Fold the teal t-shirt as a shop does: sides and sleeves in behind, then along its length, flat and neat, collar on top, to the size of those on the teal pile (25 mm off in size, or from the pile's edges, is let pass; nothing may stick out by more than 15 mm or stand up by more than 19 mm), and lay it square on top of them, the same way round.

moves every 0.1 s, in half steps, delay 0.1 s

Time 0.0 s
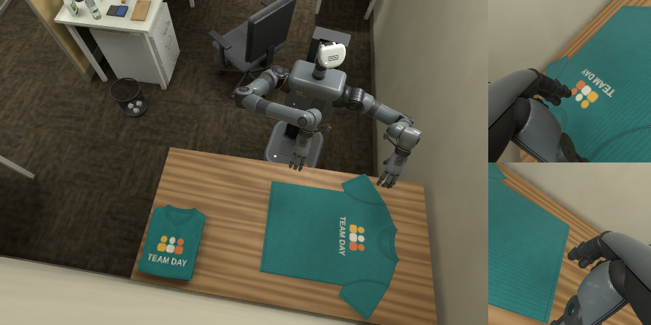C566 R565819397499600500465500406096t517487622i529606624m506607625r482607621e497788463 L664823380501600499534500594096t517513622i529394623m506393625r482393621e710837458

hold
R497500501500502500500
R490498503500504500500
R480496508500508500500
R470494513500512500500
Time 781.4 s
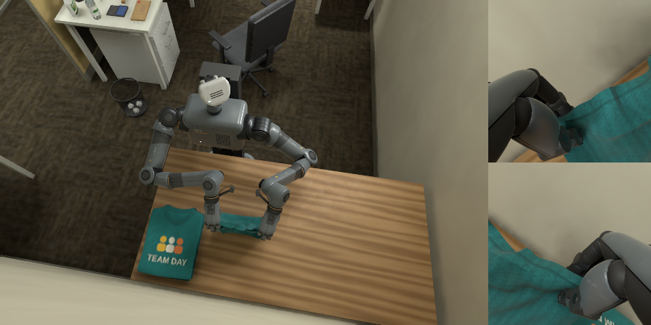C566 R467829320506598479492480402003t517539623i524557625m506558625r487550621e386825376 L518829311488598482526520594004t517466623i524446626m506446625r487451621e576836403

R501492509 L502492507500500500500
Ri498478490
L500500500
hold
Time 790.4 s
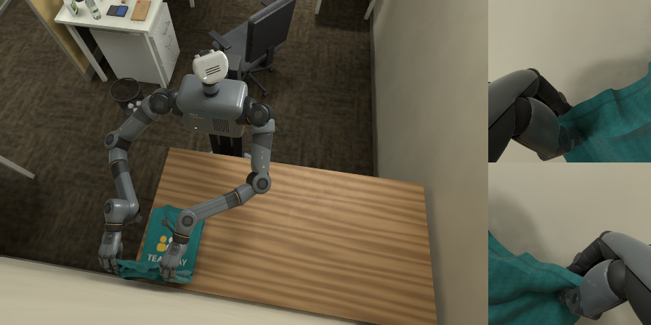C566 R374799272500578437492438422002t517539623i524557626m506558626r487550621e352796405 L424799263479578440518563576004t517466623i524446626m506446625r487451621e513798358

R494500492e506504496 L494502492
R496498494497502501500e503502497 L498500495
R497500497 L497500497497500501500
R499500497498500499500
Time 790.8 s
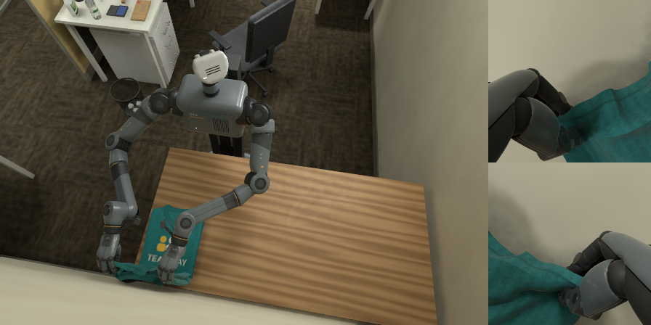C566 R373800270499577436491436424002t517539623i524557626m506558626r487550621e352797404 L423799261479577439518564575004t517466623i524446626m506446625r487451621e511797358

hold
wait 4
L504500501
hold
hold
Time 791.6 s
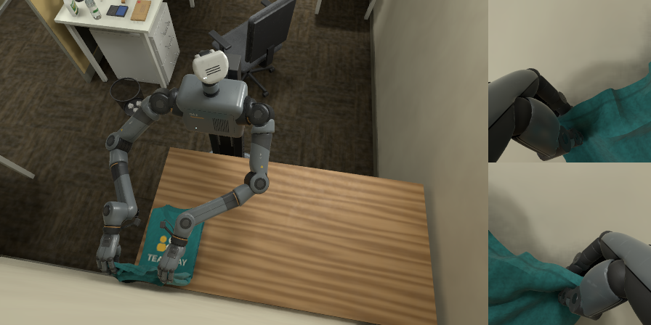C566 R372800269499576435491436424002t517539623i524557626m506558626r487550621e353797404 L423799261478576439517565574004t517466623i524446626m506446625r487451621e511797358

L500498500
hold
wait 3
R501500503 L502502501
R499506502 L502506501
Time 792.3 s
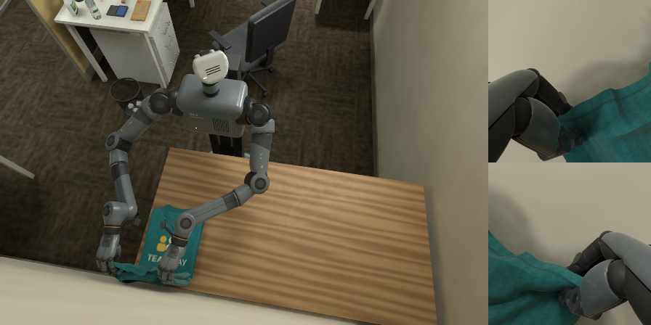C566 R372800269499576435491436424002t517539623i524557626m506558626r487550621e353797404 L423799261478576439517565574004t517466623i524446626m506446625r487451621e511797358

R500514500 L499514502
R500520500 L499522502
R499528502 L499528502
R501532503 L499530502
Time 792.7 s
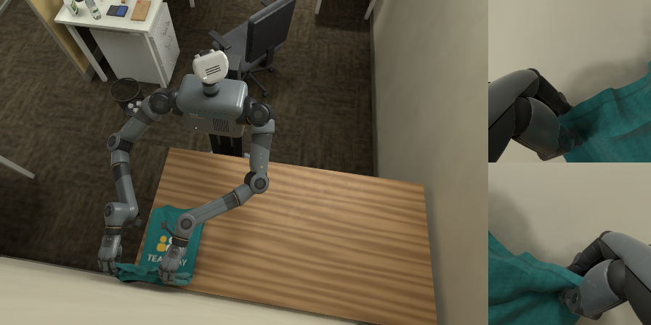C566 R372803270499576435491436424002t517539623i524557626m506558626r487550621e354798405 L423803261479576439517565574004t517466623i524446626m506446625r487451621e510799358

R501532503 L501532503
R501530504 L501532503501500498500
R503530510 L502528507503500499500
R504530514503500499500 L504526514
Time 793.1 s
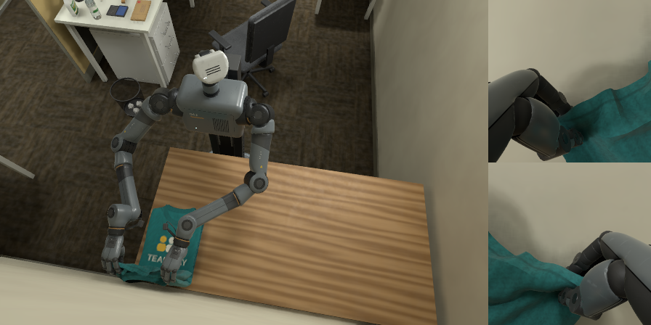C566 R373811270499576435491436424002t517539623i524557626m506558626r487550621e356803406 L423810261479577439518564575004t517466623i524446626m506446625r487451621e510801360

R503526520504500499500 L505526523504500499500
R505524527506500500500 L505524527505500498500
R505522529506500500500 L505522529505500498500e517510506
R505522529506498500500 L505524527504500499500
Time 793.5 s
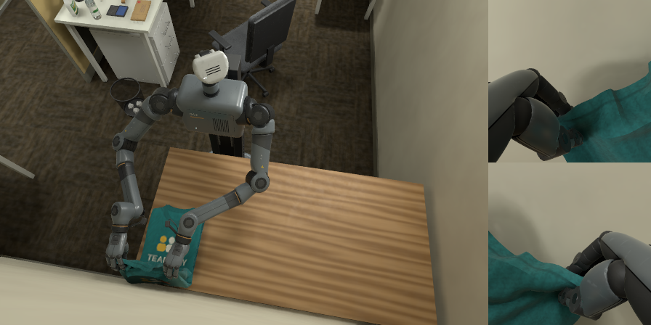C566 R374817275500579438491438422002t517539623i524557626m506558626r487550621e355805409 L424816266480579442519561577004t517466623i524446626m506446625r487451621e512805362

R505524527504498499500 L506524525504500499500
R504526525504500499500 L506524525505500498500
R504526525504500499500 L506524525505500498500
R504524525506500500500 L506524525505502498500
